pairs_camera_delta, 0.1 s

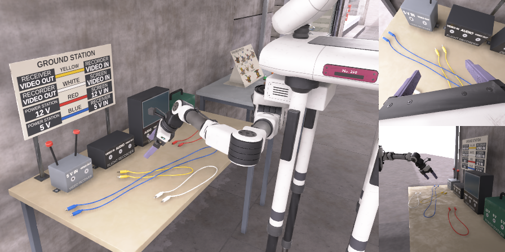R -161 80 1337, -61 63 48, 5 -57 82, 110. Base. Camera 785, 2 -91 -41

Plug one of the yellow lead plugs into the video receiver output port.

position x=+8 y=+19 z=-19 rotation rx=-5.7 ry=-4.3 rz=-6.7 | base forward=+0 left=+0 turn_left=+0.0
